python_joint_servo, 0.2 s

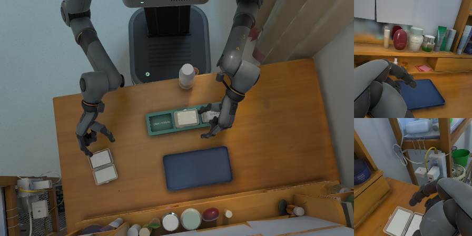R joints -4 22 -16 127 -11 -73 110, 557 -248 132, 64 42 -65, 43 -89 -16, 46, tips 17 3 124, 27 89 125, 6 44 75, -13 40 67. L joints -9 17 -15 133 28 -59 45, 502 104 126, 16 -72 -68, -99 -13 -9, 46, tips 17 -4 124, 27 -89 125, 6 -44 75, -13 -40 67. Torso joints 595. Base. Camera 688 4 1449, -16 1 -99, 5 100 0
right.servo_j([-0.074, 0.392, -0.288, 2.209, -0.198, -1.278, 1.921])
right.gripper.move(0.046)
right.move_thumb(0.017, 0.003, 0.124)
right.move_index(0.027, 0.089, 0.125)
right.move_middle(0.006, 0.044, 0.075)
right.move_ring(-0.013, 0.040, 0.067)
left.servo_j([-0.166, 0.303, -0.258, 2.323, 0.488, -1.024, 0.786])
left.gripper.move(0.046)
left.move_thumb(0.017, -0.004, 0.124)
left.move_index(0.027, -0.089, 0.125)
left.move_middle(0.006, -0.044, 0.075)
left.move_ring(-0.013, -0.040, 0.067)
torso.move(0.595)
base.move(0.000, 0.000, 0.000)

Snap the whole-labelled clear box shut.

right.servo_j([-0.146, 0.490, -0.198, 2.264, 0.011, -1.152, 1.765])
right.gripper.move(0.047)
right.move_index(0.028, 0.088, 0.125)
right.move_middle(0.006, 0.044, 0.076)
left.servo_j([-0.165, 0.303, -0.258, 2.322, 0.487, -1.025, 0.786])
left.move_index(0.028, -0.089, 0.125)
left.move_middle(0.006, -0.043, 0.075)
